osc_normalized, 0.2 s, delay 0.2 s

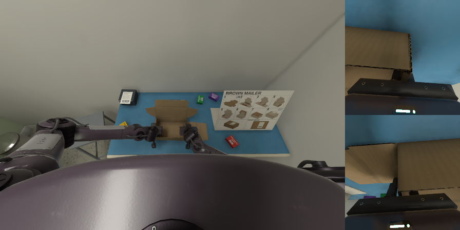R 437 -108 26, 61 -1 -79, 2 100 0, 25. L 437 111 24, 52 -1 -85, 3 100 0, 9. Base. Camera 119 0 798, 48 -1 -88, -2 -100 0

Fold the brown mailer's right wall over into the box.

[-0.157, -0.009, 0.188, 0.021, 0.003, 0.010, 0.54, 0.000, 0.000, 0.000, 0.000, 0.000, 0.000, 1.00, 0.000, 0.000, 0.000]
